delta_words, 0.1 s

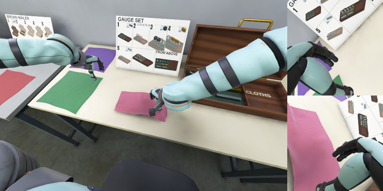R 42 438 280, 0 100 0, -34 0 94, 60, tips 13 3 104, 18 75 105, 3 75 105. L -229 365 411, 0 100 0, -24 0 -97, 56, tips 13 -5 104, 18 -73 105, 4 -74 105. Base. Head 14 46. Camera 514, -3 80 60, 100 3 0

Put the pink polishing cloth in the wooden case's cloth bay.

R left 10 up 1 away 8 ccw 10 open 1t500500500i500500500m500500500 L left 6 up 3 away 5 tipaway 0 open 1t500500500i500500500m500500500 B500500500
